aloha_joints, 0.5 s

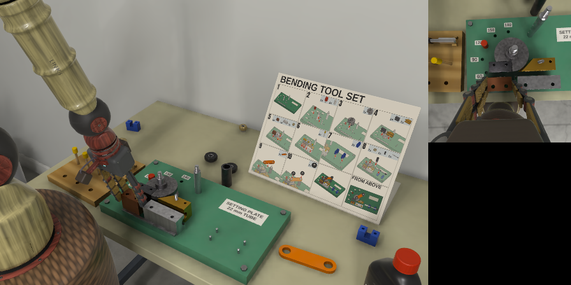R joints -15 -30 67 124 16 4 -18, 322 85 84, 24 8 -97, 30 -95 -1, 57. Torso joints 274. Base. Camera -3 -655 754, 53 65 -55, 76 -65 -3
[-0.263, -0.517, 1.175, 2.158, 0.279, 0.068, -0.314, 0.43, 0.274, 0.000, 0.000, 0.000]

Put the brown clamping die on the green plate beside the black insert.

[-0.259, -0.579, 1.245, 2.132, 0.312, 0.078, -0.350, 0.36, 0.274, 0.000, 0.000, 0.000]
